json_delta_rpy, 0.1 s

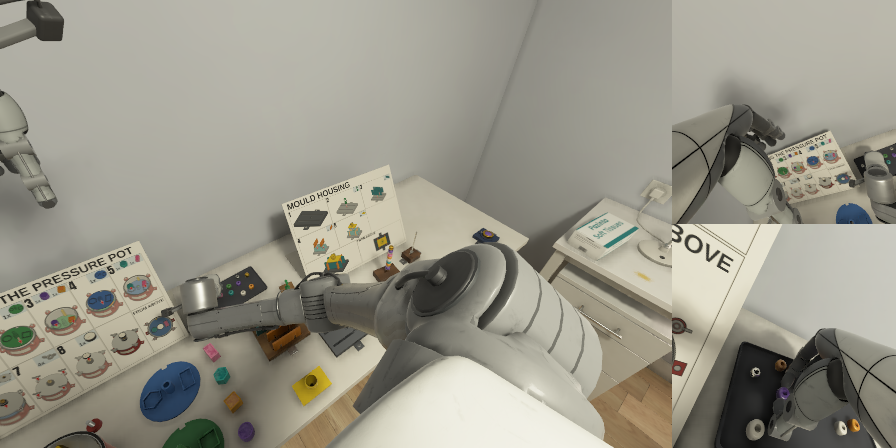R 736 -241 8, 4 -3 -100, 85 -53 5, 6, tips 17 34 123, 18 66 124, 7 47 81, -11 43 72. L 594 -82 604, 0 0 -100, -100 0 0, 104, tips 9 10 133, 25 -112 135, 6 -113 135, -11 -113 131. Base. Camera 109 -67 803, 47 -59 -66, -78 -62 0

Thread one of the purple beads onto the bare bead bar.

{"right": {"grip": 0.00, "thumb": {"thumb_x": 0.2, "thumb_y": 2.5, "thumb_z": 0.3}, "index": {"index_x": 1.0, "index_y": -1.9, "index_z": 0.0}}}
